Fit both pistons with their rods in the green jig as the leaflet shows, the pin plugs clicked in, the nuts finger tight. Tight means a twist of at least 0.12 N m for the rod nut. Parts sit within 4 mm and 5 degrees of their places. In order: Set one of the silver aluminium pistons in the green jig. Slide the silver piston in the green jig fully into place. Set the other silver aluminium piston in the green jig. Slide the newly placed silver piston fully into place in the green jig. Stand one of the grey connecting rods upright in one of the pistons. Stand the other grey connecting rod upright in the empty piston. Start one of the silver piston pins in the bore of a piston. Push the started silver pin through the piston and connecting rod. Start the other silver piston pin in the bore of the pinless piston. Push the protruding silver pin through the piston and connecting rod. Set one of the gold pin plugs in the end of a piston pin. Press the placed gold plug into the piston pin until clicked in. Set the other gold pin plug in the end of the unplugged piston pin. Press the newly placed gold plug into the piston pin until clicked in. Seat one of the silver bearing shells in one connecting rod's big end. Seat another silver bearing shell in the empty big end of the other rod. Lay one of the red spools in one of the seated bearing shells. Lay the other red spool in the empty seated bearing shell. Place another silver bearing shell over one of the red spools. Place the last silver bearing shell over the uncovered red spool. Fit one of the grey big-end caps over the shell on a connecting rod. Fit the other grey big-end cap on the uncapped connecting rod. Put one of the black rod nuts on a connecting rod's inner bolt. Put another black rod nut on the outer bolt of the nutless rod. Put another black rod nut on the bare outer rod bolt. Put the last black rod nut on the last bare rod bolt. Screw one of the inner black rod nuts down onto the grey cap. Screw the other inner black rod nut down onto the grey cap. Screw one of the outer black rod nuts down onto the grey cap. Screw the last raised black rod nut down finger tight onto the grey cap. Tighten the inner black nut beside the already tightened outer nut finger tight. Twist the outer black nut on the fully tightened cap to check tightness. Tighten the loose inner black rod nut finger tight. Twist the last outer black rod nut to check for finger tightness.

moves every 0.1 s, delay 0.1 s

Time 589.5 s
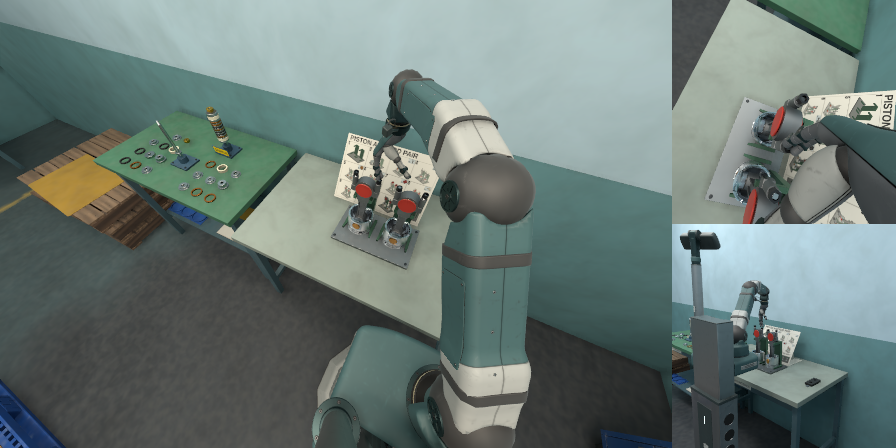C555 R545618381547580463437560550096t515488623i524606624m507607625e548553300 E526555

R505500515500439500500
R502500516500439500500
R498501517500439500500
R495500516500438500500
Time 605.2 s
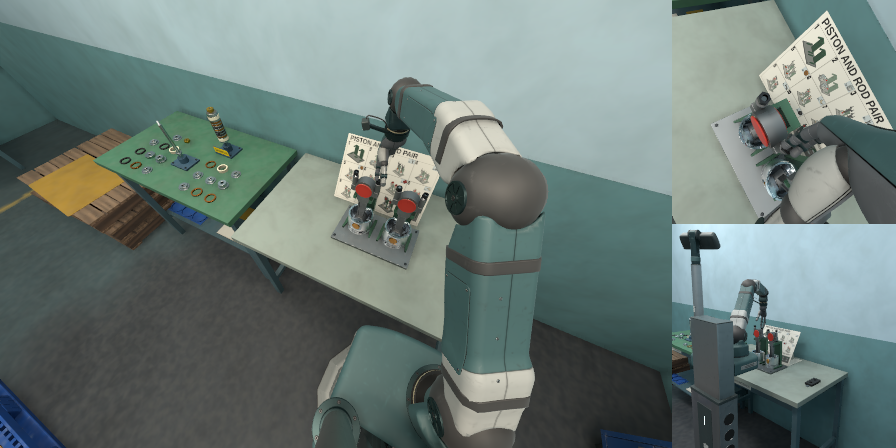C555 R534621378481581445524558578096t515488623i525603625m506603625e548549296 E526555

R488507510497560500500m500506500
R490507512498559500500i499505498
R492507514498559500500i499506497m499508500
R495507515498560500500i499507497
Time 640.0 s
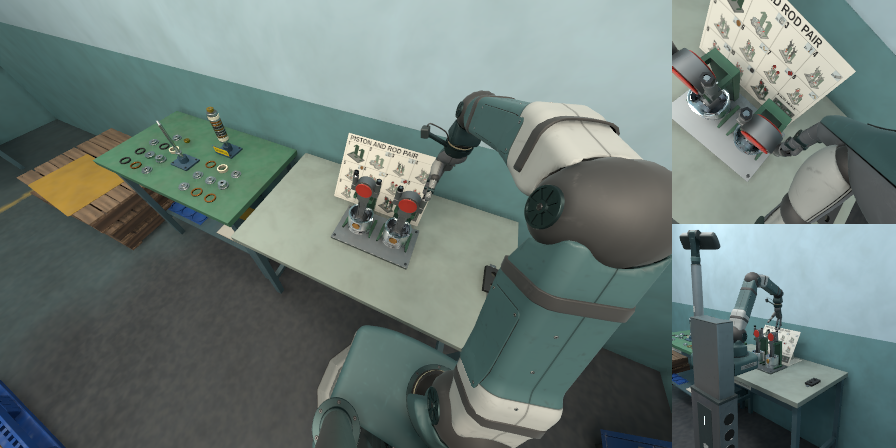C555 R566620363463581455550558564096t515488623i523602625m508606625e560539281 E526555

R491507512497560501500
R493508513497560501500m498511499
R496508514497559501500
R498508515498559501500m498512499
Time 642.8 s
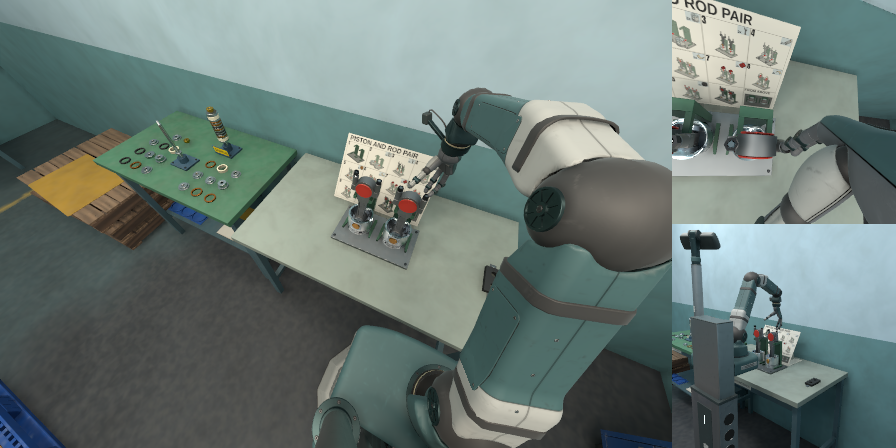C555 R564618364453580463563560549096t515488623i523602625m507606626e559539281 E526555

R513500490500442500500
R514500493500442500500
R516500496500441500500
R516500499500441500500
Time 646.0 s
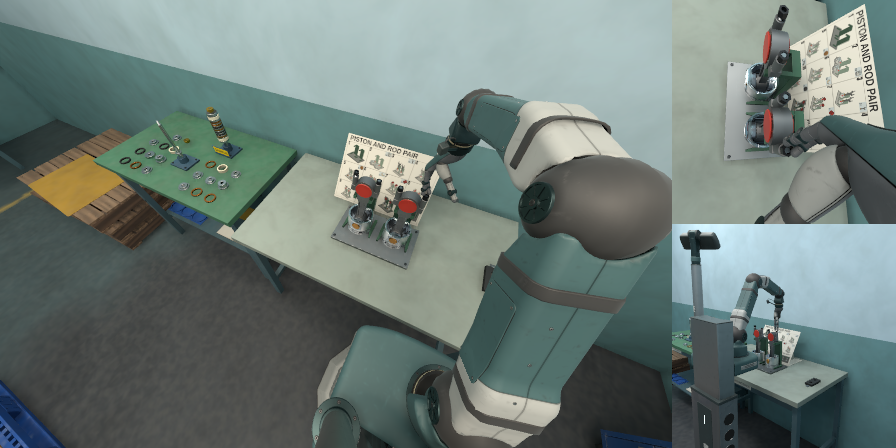C555 R574620361509581443488558580096t515488623i524608624m506605625e560540284 E526555

R484507500497560501500m502510499
R484507504497560501500
R485507507497559501500m502510499
R486507509497559501500
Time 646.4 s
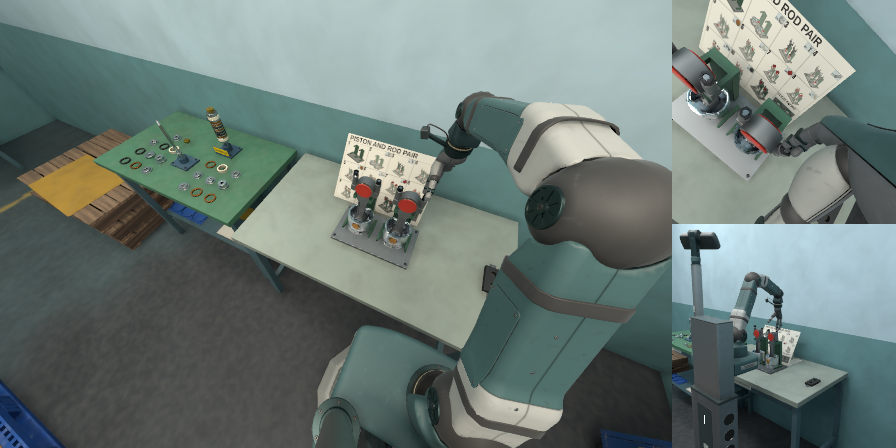C555 R566620363463581455550558564096t515488623i524606624m506605626e559539281 E526555

R489507512497559501500
R492508514497559501500m502510498
R495508516497559501500
R497508517498559501500m502511498
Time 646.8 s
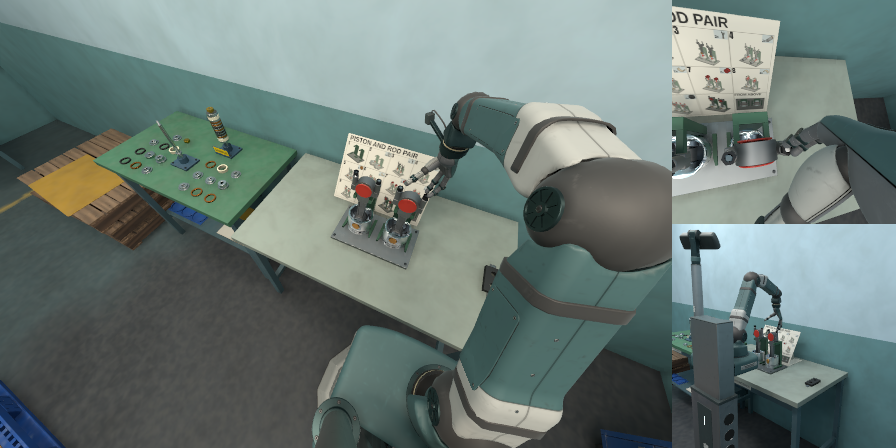C555 R562620370440580497580560507096t515488623i524606624m507606625e559539282 E526555

R501508517499559501500
R504508516499559500500
R508508515499560500500
R511508514500561500500
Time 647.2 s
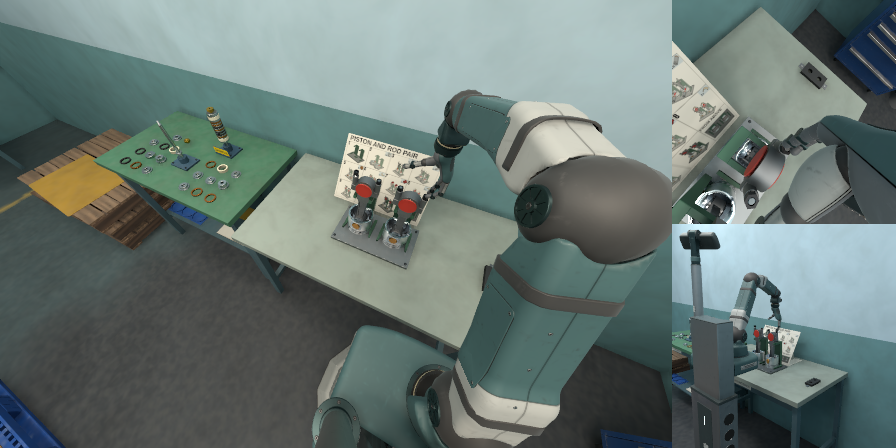C555 R565620378456580541559560445096t515488623i524606624m508606625e558540284 E526555

R513508511501561500500m500511499
R514507508501557500500m499511499
R510507505501538500500
hold
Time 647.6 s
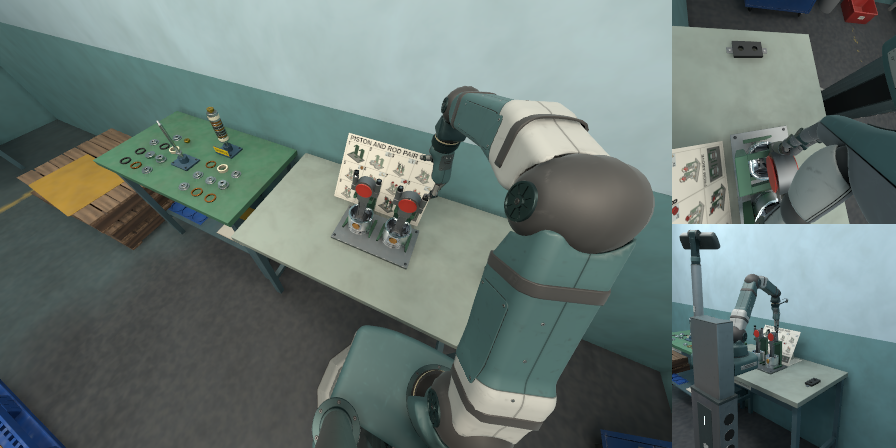C555 R572620381494581559508559420096t515488623i524606624m508606625e558542287 E526555

hold
Rm499511499
R500506503m498511499
R501501502
R500497501502498500500
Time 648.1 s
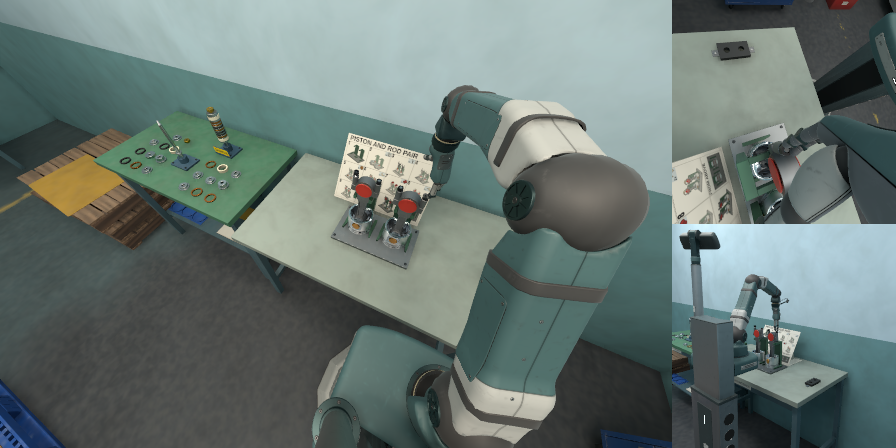C555 R572620381495581559506559419096t515488623i524606624m507607626e558542287 E526555

R495496499502478500500
R488498496502456500500m499507498
R486500493501444500500m500502499
R487500490500441500500m501493501
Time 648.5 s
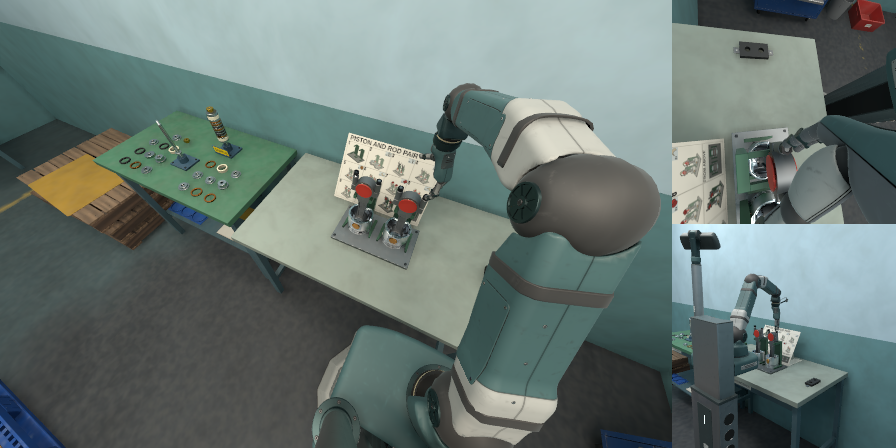C555 R568619380472580553537560429096t515488623i524606624m505616624e558540284 E526555

R490500488500441500500m501491501
R492500486500441500500m501492501
R495500485500442500500
R498500484500442500500
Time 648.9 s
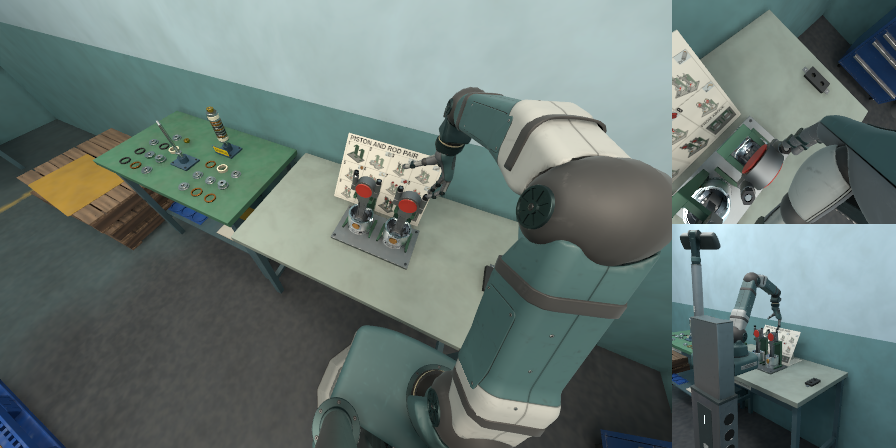C555 R563619373442580515577560479096t515488623i524606624m506607625e558539281 E526555

R501500484500442500500
R504500484500442500500
R508500486500442500500
R510500487500442500500
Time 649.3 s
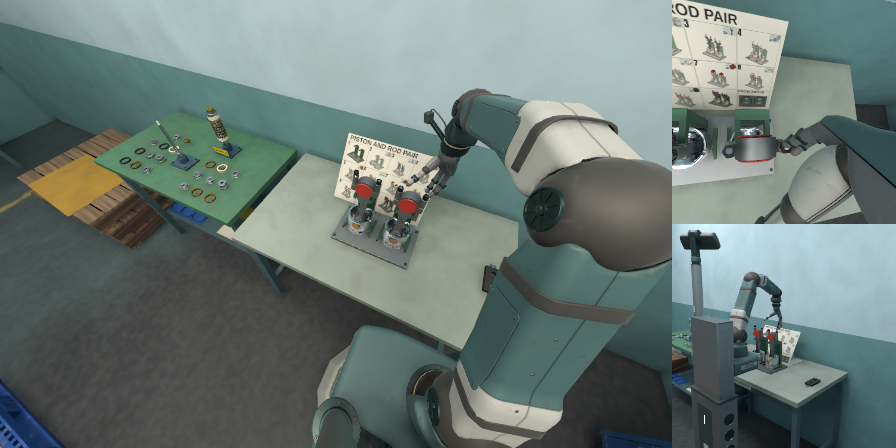C555 R564619365449580468568560542096t515488623i524606624m507607625e559539281 E526555

R513500490500442500500
R515500492500441500500
R516500496500441500500
R516500499500441500500
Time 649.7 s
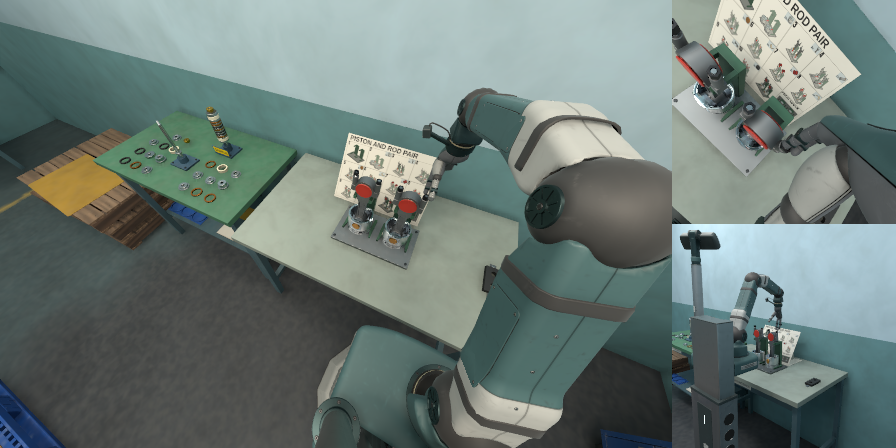C555 R571619360489580441515560578096t515488623i524606624m507607625e560540282 E526555

R516500503500441500500
R516500506500440500500
R514500509500439500500
R512501511500439500500
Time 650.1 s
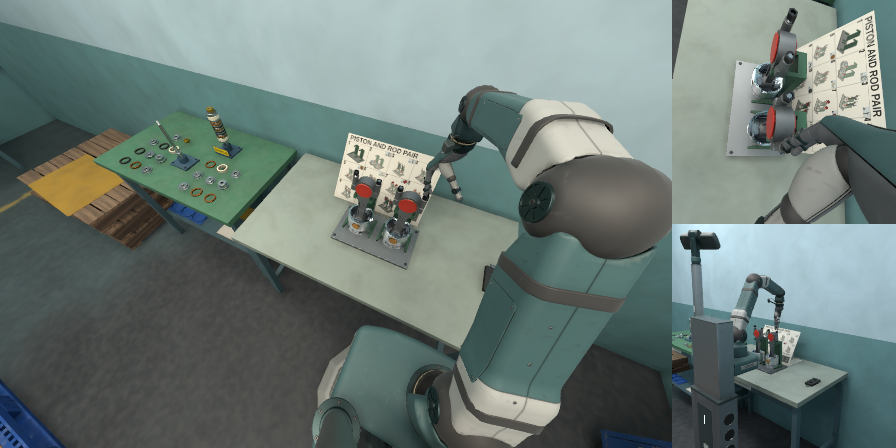C555 R579619362536580452452560564096t515488623i524606624m507607625e561542285 E526555

R509500514500439500500
R506500516500439500500
R502500517500439500500
R499500517500439500500
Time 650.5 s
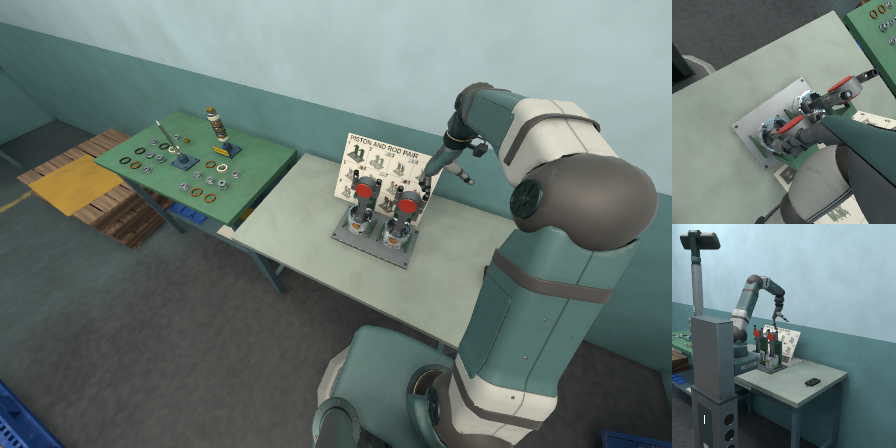C555 R583619369560580496420560505096t515488623i524606624m507607625e560543287 E526555

R495500516500438500500
R492500515500438500500
R489502512500439500500
R487505510500442500500
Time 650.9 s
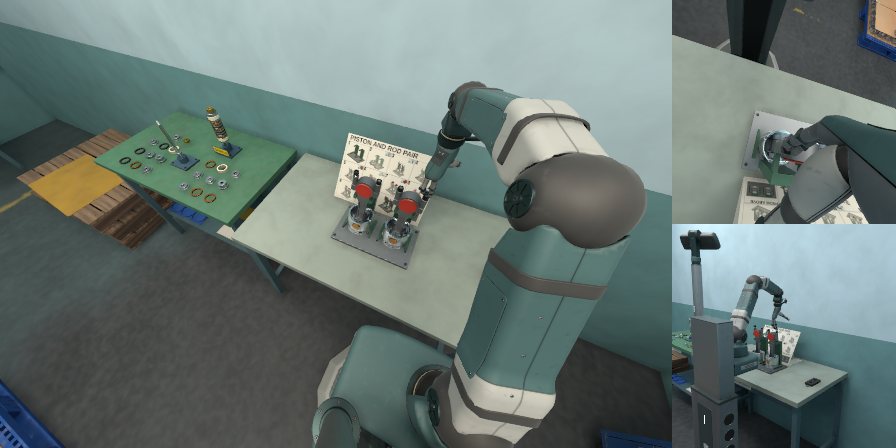C555 R580619378542580543445560443096t515488623i524606624m507607625e559543288 E526555

R491508506500463500500
R497509502500489500500
R506509497500521500500
R512507494500546500500m499505500
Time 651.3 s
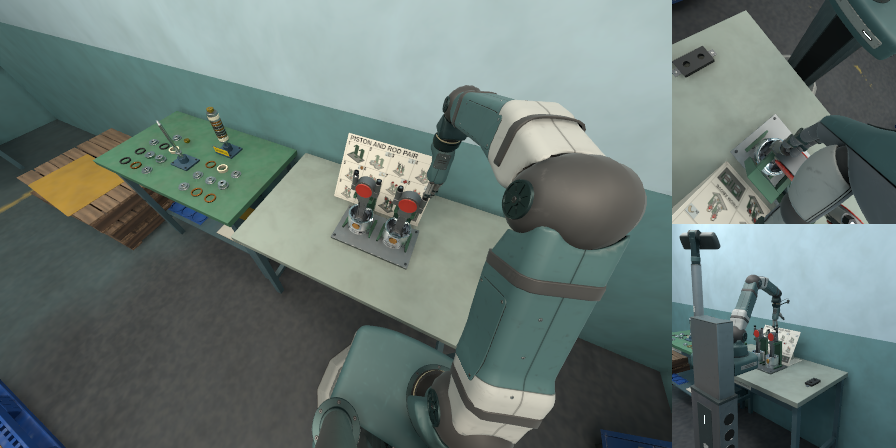C555 R576621380522580556471560425096t515488623i524606624m507601625e559543288 E526555

R513506491501560500500m500508500
R512505488501563500500m500510500
R510505486501563500500m501511500
R507506484500563500500m501512499
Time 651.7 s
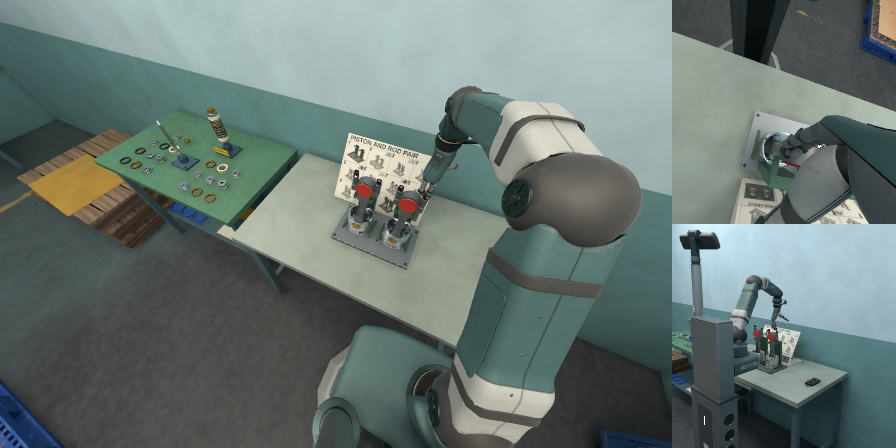C555 R582621374556580523426560469096t515488623i524606624m505600626e560543289 E526555

R503506483500563500500m502513499
R499506483500562500500m502513499
R495507484500562500500m502514499
R493507485499562501500m502514498
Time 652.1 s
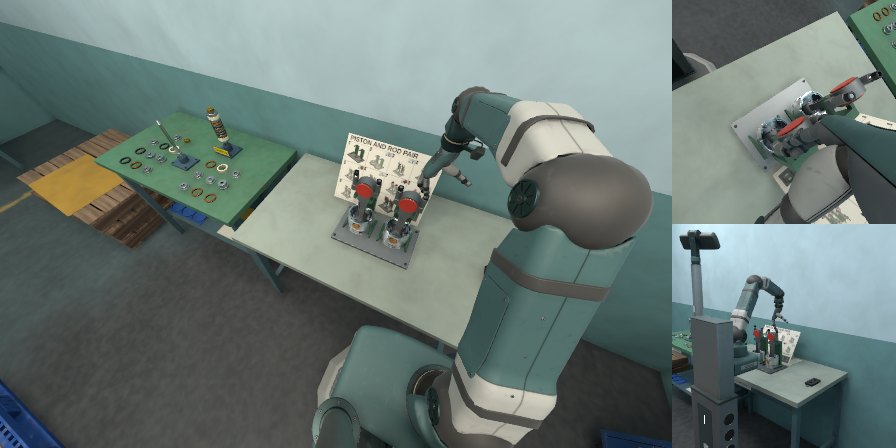C555 R581621366554580474429560536096t515488623i524606624m506603626e561542287 E526555

R490507488499562501500m501514498
R488507491498562501500m501514498
R486507494498561501500m500514498
R485507497497561501500m500515498
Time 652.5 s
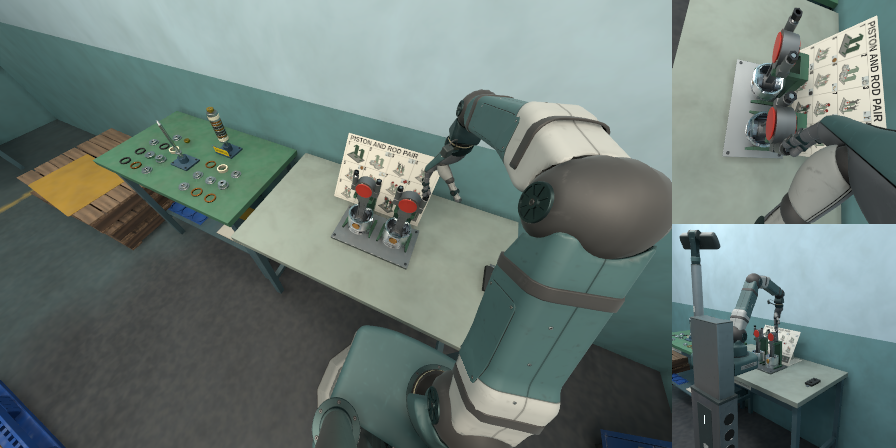C555 R575621361516581444480558579096t515488623i524606624m508604625e561540284 E526555

R484507501497561501500m499515498
R485508504497560501500
R486508507497560501500m499515497
R487508509497560501500m499515497
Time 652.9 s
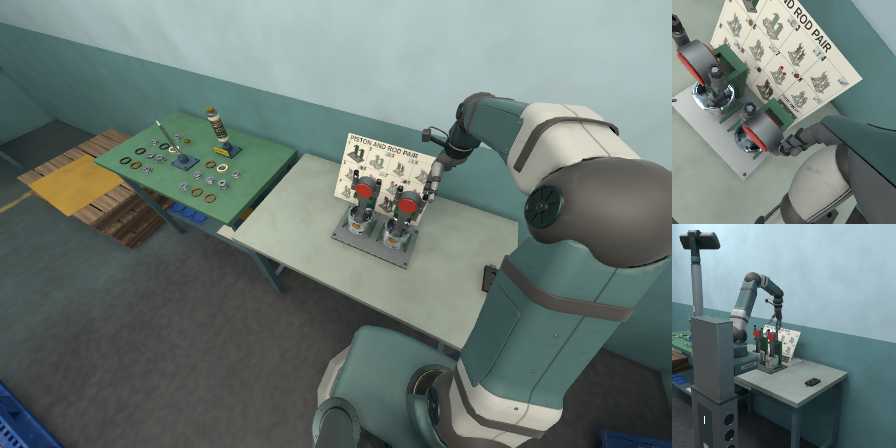C555 R567621363468581452544558569096t515488623i524606624m507605625e560539281 E526555

R490508512497559501500
R493508514497559501500m499514498
R496509515497559501500
R498509516497560501500
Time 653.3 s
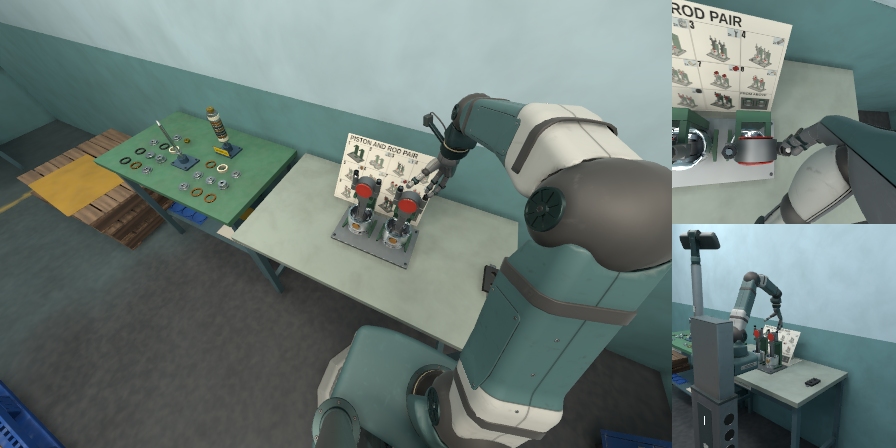C555 R563620369441580491579560516096t515488623i524606624m507607625e559539281 E526555

R502509516498560501500
R505509515498560501500
R508509514499560500500
R509510512500557500500
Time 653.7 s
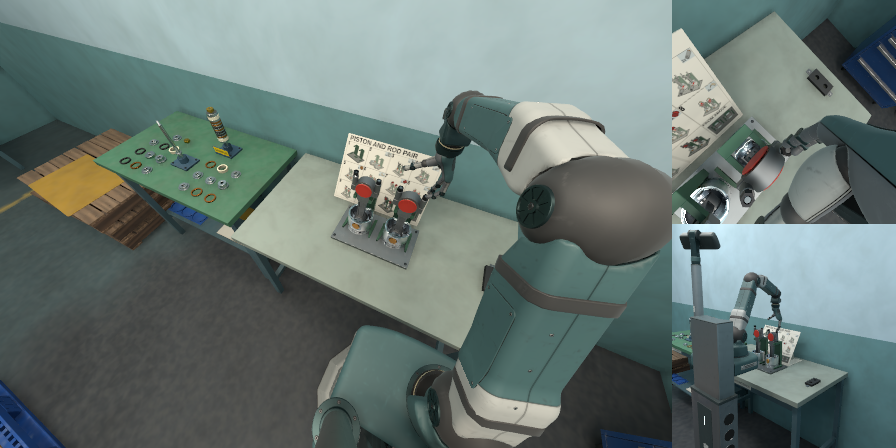C555 R565620377452580536564560452096t515488623i524606624m507608625e558540284 E526555

R506510509500538500500m498512498
hold
Rm498511498
hold
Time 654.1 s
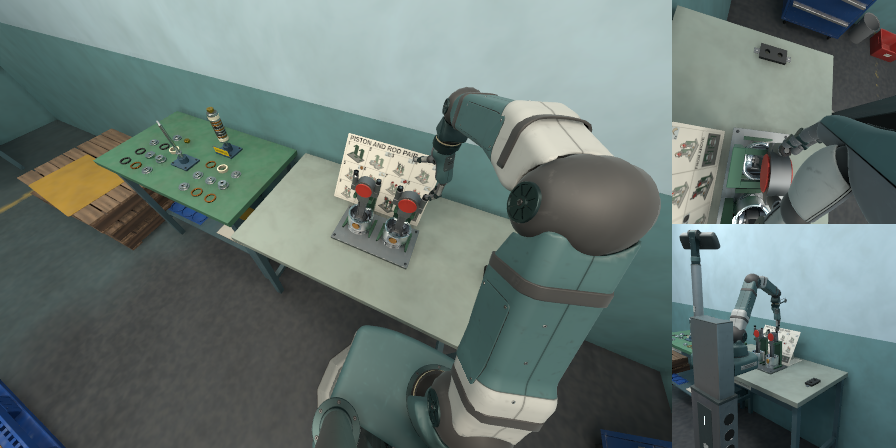C555 R568620380471581551538559429096t515488623i524606624m507609625e558541286 E526555

R500509503502505500500
R505509504502525499500m497510499
R510509506502543499500m497509499
R508509505503535499500
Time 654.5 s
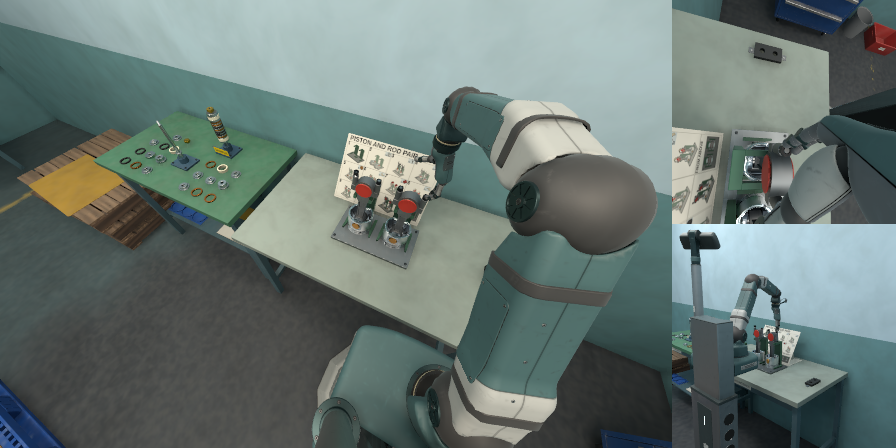C555 R570620380483581556523559422096t515488623i524606624m507608625e558542287 E526555

R503509505503516499500m497509499
Rm497508499
hold
R500509504
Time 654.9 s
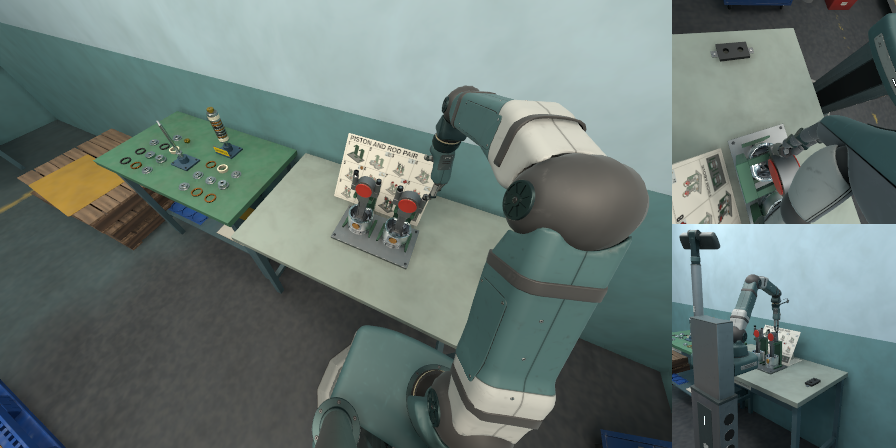C555 R572620381495581558506558419096t515488623i524606624m506608625e558542288 E526555

Rm498508500
R500507504
R500500504m498507500
R498492504503499500500
R492485501502489500500m499505499
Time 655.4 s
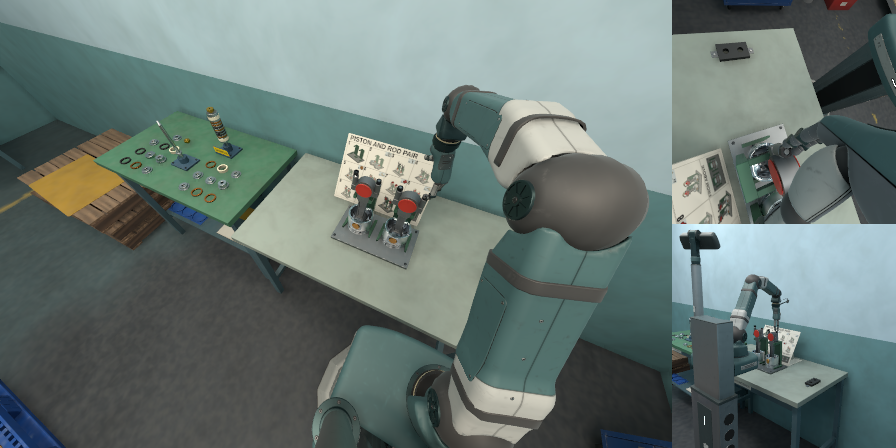C555 R572619381495581558506559419096t515488623i524606624m505611626e558542287 E526555

R484480496502477500500m501499500
R475481493501464500500m502494500
R469485493500455500500m502493500
R466489494499450501500m501495500
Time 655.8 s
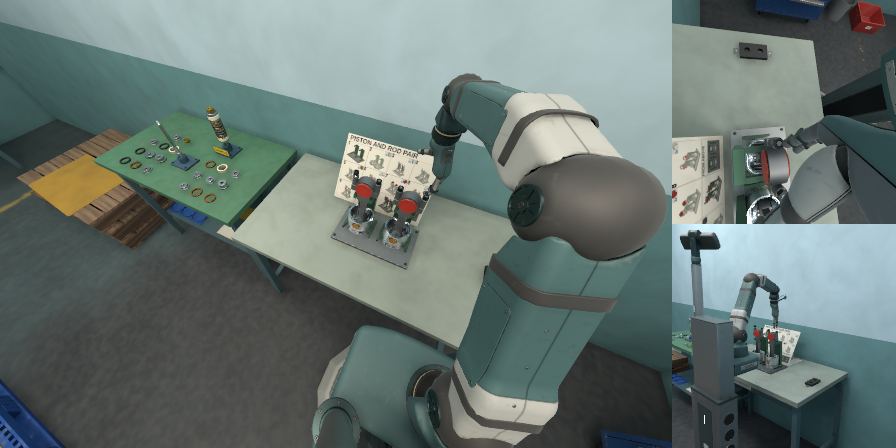C555 R564612379474580554535560428096t515488623i524606624m506610625e556539282 E526555

R465490495499449501500
R465492495500449501500
R464493495500449501500
R464494495500449501500
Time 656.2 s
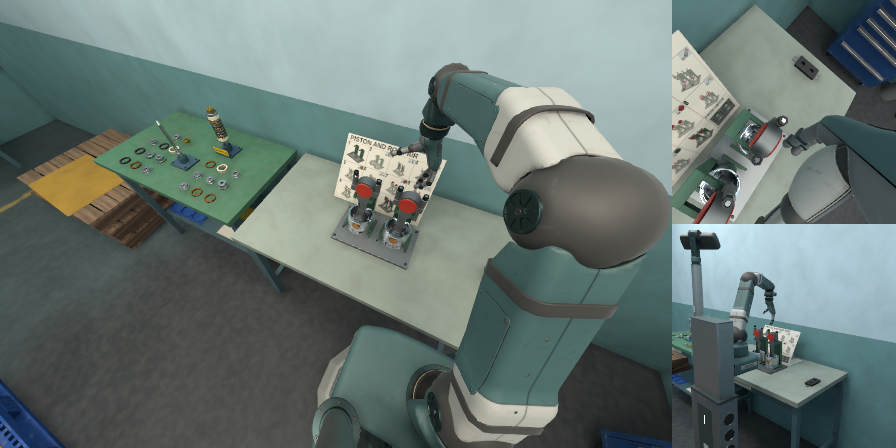C555 R548608375445580522574560468096t515488623i524606624m506607625e553539281 E526555

R464495496500449501500
R463495496500449501500
R462495496500449501500
R462496495500449501500
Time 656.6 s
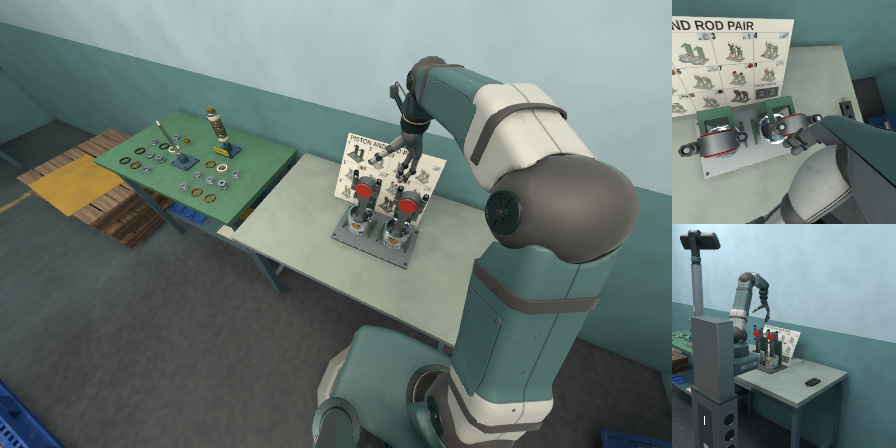C555 R533606372443580479576561524096t515488623i524606624m506607625e548541284 E526555

R462496495500450501500
R462495495500450501500
R461496494501449501500
R461496493501449501500
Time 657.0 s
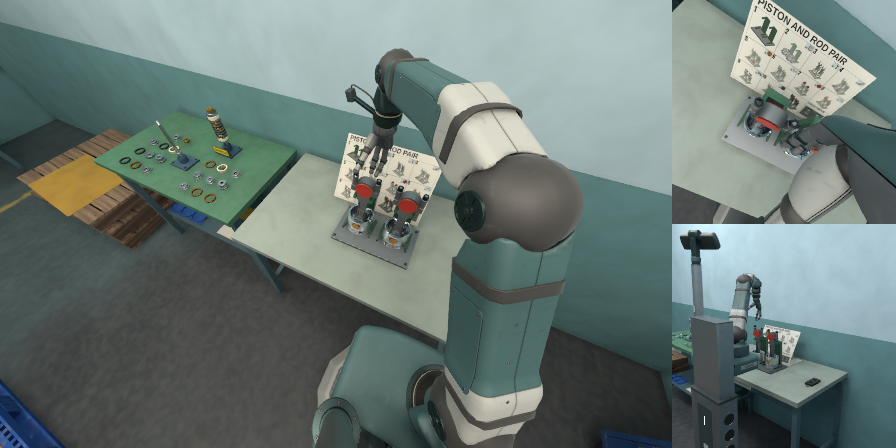C555 R518604369470579447541561568096t515488623i524606624m506607625e542544288 E526555

R461496493500449501500
R461496492500449500500
R462496491500450500500
R462496490500450500500
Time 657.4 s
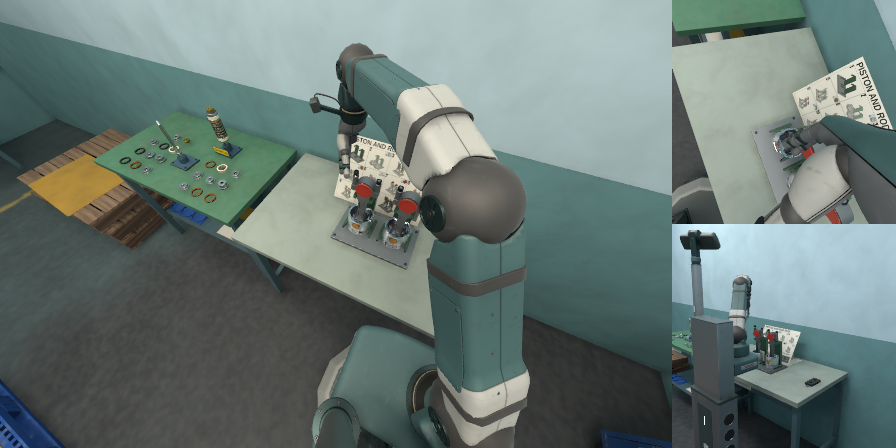C555 R503603365512579440484561578096t515488623i524606624m506607625e534548291 E526555

R463496489500450500500
R463496488500449500500
R463496488500449500500
R463496487500449500500
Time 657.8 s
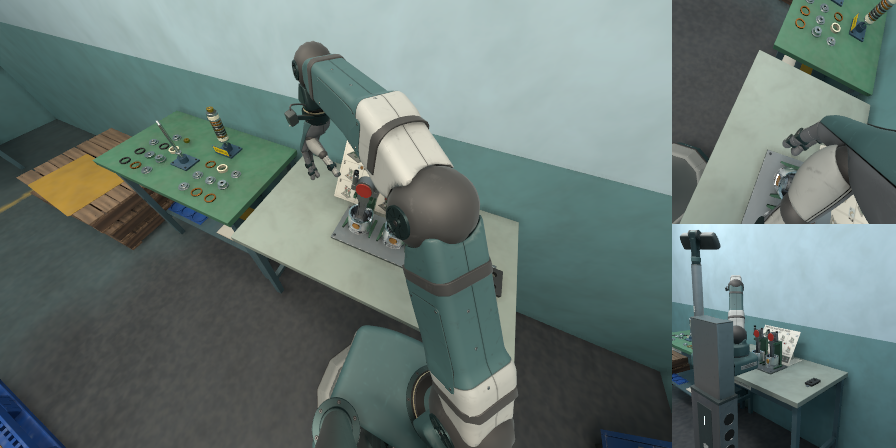C555 R489601362548579463437561548096t515488623i524606624m506607625e525551291 E526555

R464496487500450500500
R465496487500450501500
R467496487500451500500
R471497488500455500500
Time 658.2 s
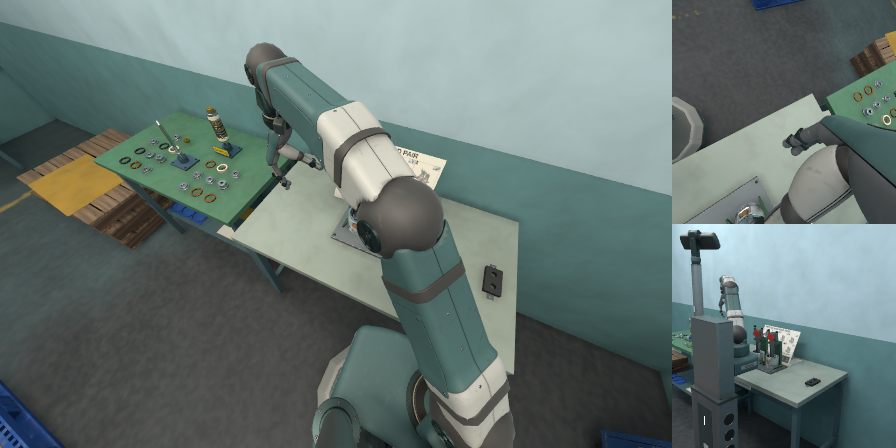C555 R475599358560580504420560495096t515488623i524606624m506607625e517554289 E526555

R475497490500462500500
R482497493500472500500
R489498496500481500500
R495500498500491500500
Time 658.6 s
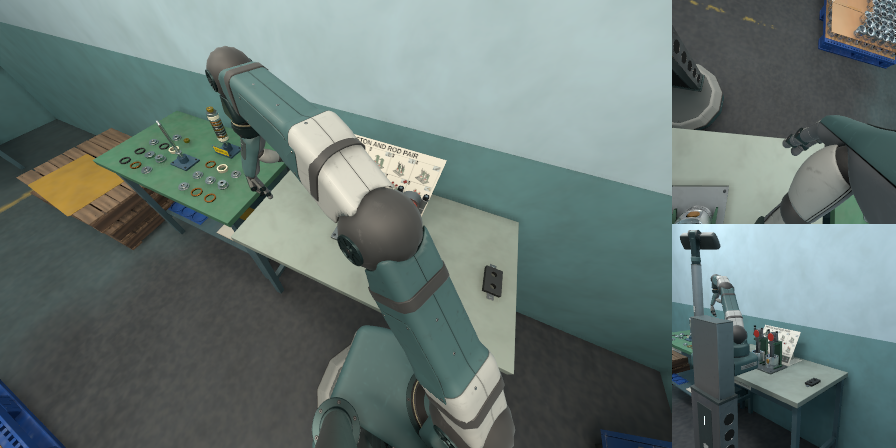C555 R465598356551580531432560458096t515488623i524606624m506607625e513555287 E526555

hold
R500500500
hold
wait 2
B500500497
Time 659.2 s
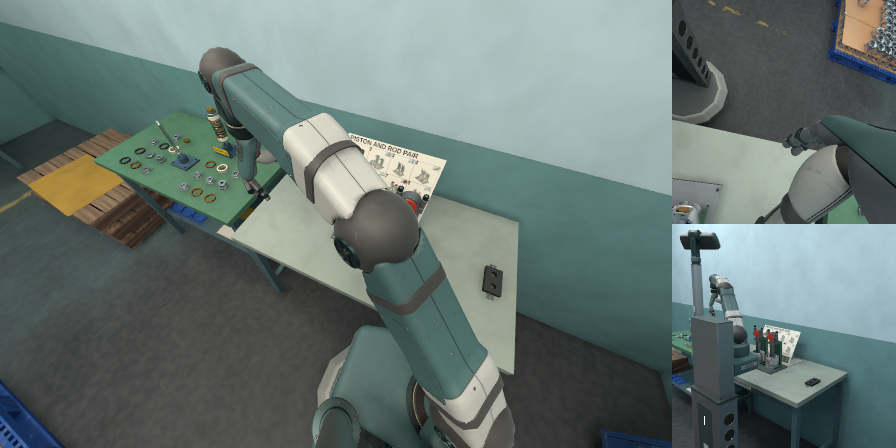C555 R464598355550580534434560455096t515488623i524606624m506607625e512555287 E526555

B500500491
B500500482
B500500474
R502500501 B500500467
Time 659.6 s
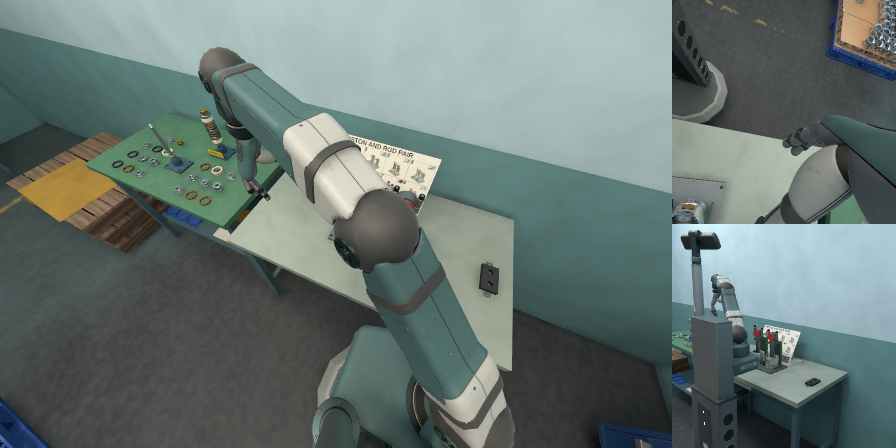C555 R464598355550580534434560455096t515488623i524606624m506607625e512555287 E526555

B500500461
B500500454
B500500448
B500500442
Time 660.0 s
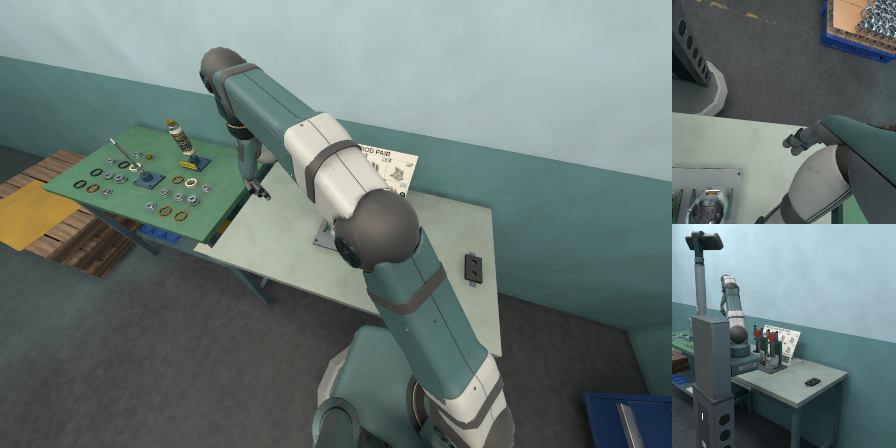C555 R465598356550580534434560455096t515488623i524606624m506607625e513555287 E526555

B500500437
R501499500 B500500431
B500500426
B500500422
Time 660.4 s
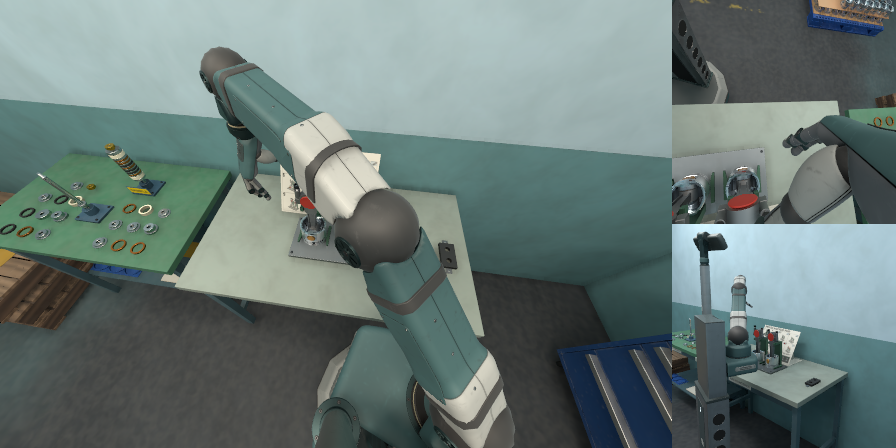C555 R465598356550580534434560455096t515488623i524606624m506607625e513555287 E526555

R501500500 B500500419
B500500417
B500500414
B500500412
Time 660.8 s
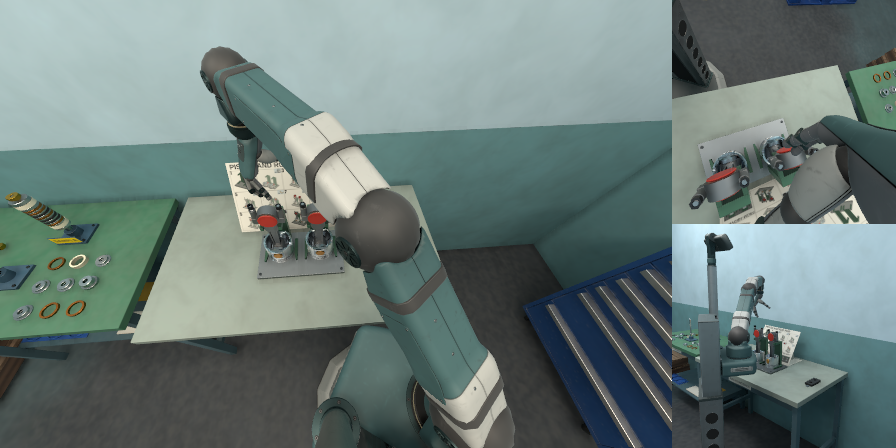C555 R465598356550580534434560455096t515488623i524606624m506607625e513555287 E526555

B500500410
R501500500 B500500410
B500500410
B500500410
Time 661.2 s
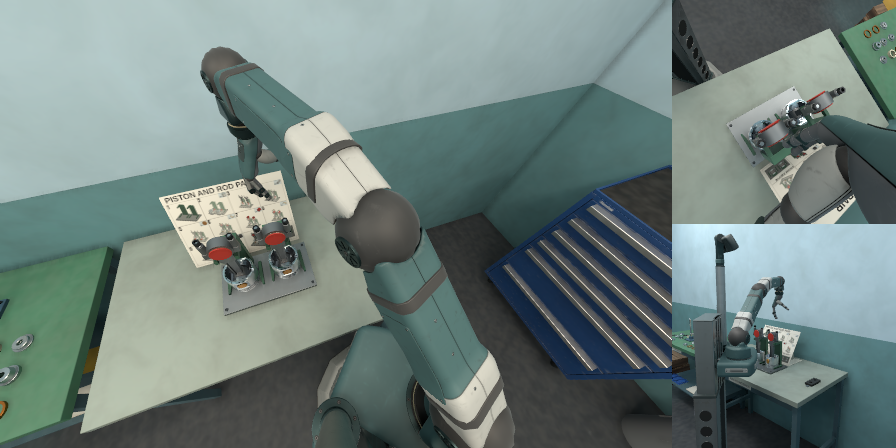C555 R465598356550580534434560455096t515488623i524606624m506607625e513555287 E526555

B500500412
B500500413
B500500416
B500500420
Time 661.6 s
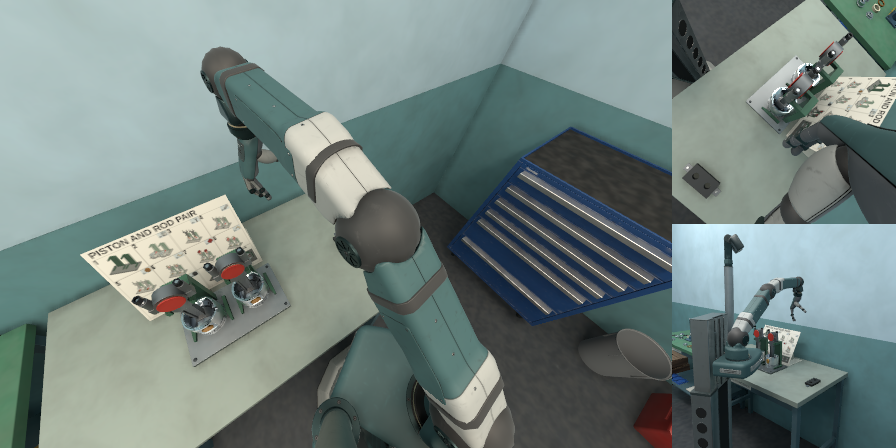C555 R465598356550580534434560455096t515488623i524606624m506607625e513555287 E526555

B500500424
B500500428
B500500432
B500500437
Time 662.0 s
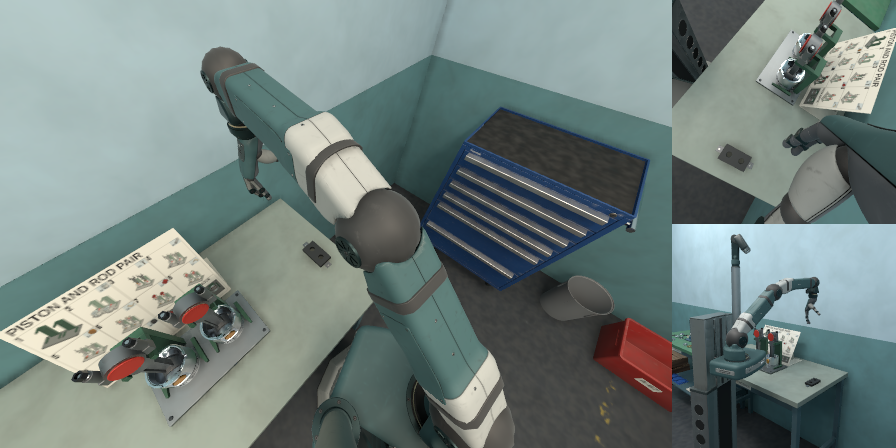C555 R465598356550580534434560455096t515488623i524606624m506607625e513555287 E526555

R499500499 B500500443
B500500450
B500500456
B500500463
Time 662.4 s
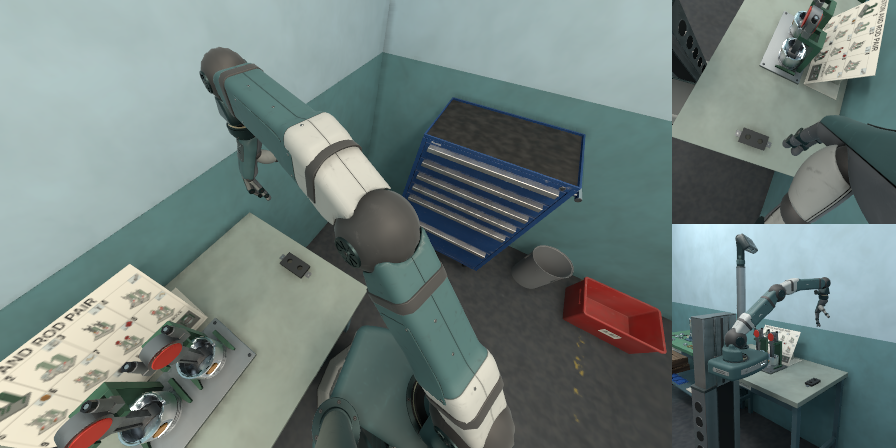C555 R465598356550580534434560455096t515488623i524606624m506607625e513555287 E526555

B500500470
B500500477
R499499499 B500500485
B500500492
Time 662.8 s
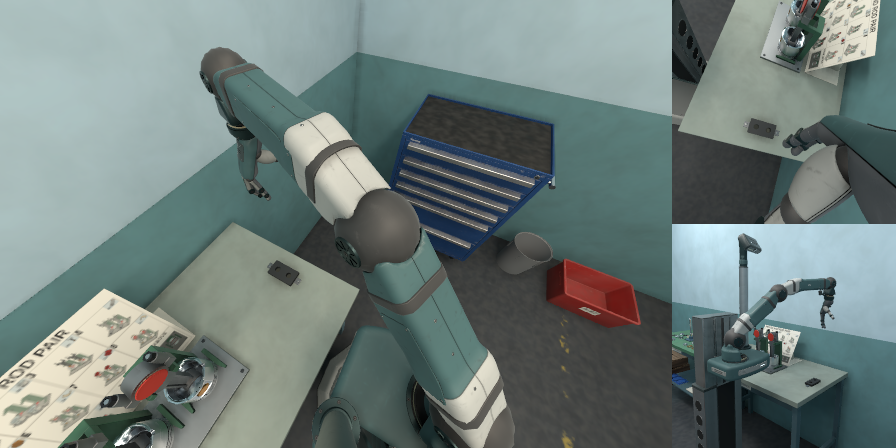C555 R465598355550580534434560455096t515488623i524606624m506607625e512555287 E526555

R499500499 B497500499
B490500505
R500500499501499500500 B479500511
B467500517
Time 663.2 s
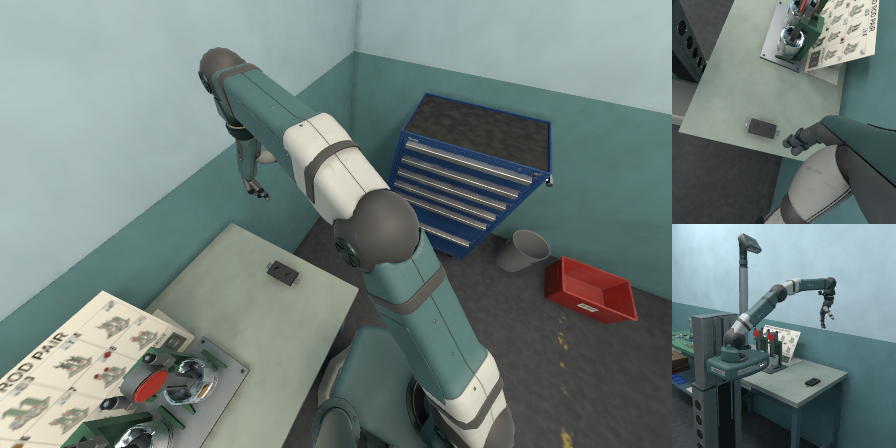C555 R464598355549580534434560454096t515488623i524606624m506607625e512555286 E526555

B457499522
R499499497500500500500 B448499526
B441499529
R499499499 B435498531
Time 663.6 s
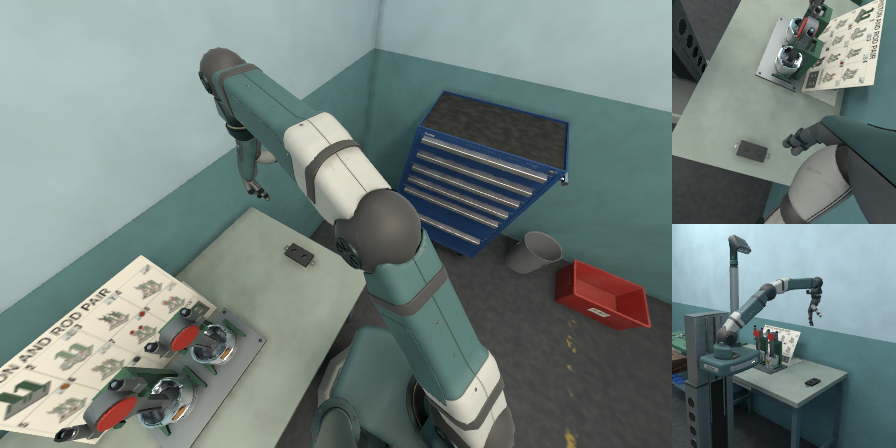C555 R464598355549580534434560454096t515488623i524606624m506607625e513554286 E526555

B431498534
B428498534
B427498534
B430498535
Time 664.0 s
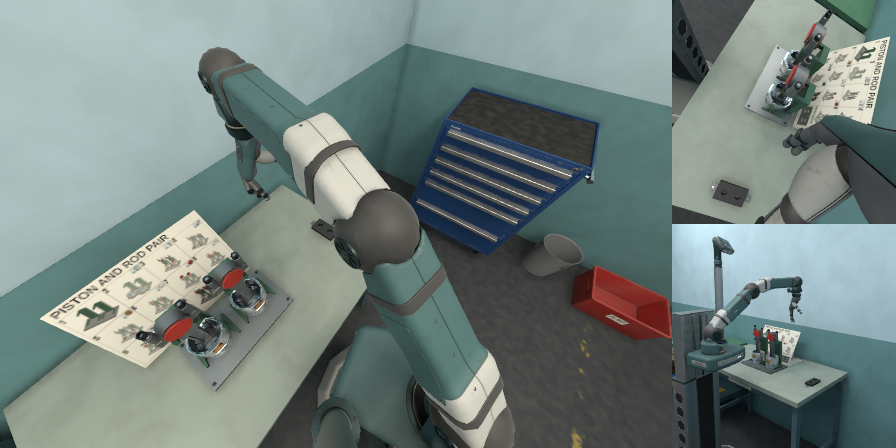C555 R464598355549580534434560454096t515488623i524606624m506607625e512555287 E526555

B433498533
B437498530
B443498527
B451499523
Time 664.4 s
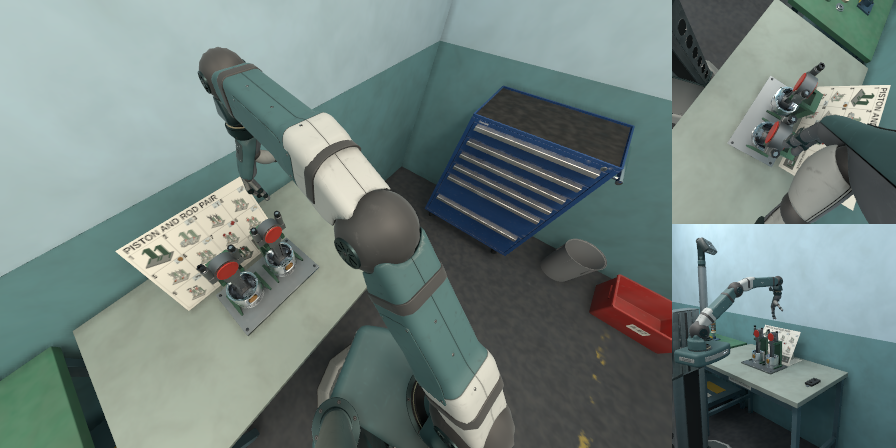C555 R464598355549580535434560455096t515488623i524606624m506607625e513555287 E526555

B461499518
R503501502 B471499513
B482499509
hold
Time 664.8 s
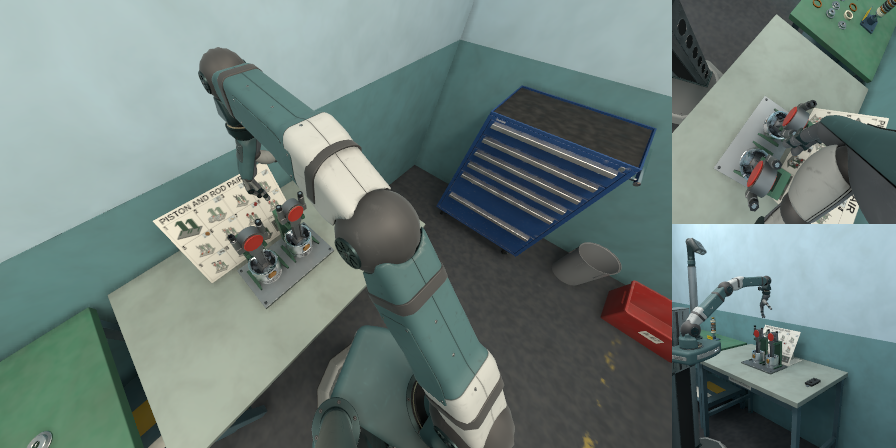C555 R464598355549580535434560455096t515488623i524606624m506607625e513554287 E526555

hold
hold
hold
hold
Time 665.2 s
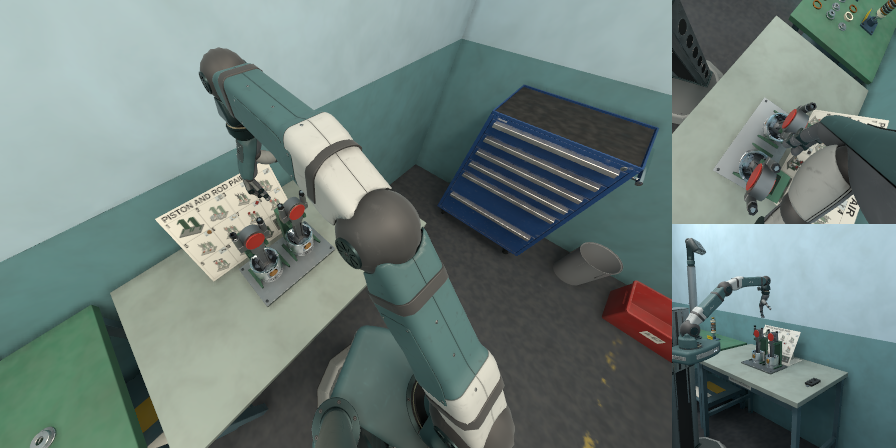C555 R464598355549580534434560454096t515488623i524606624m506607625e513554287 E526555

R500499500
hold
hold
hold
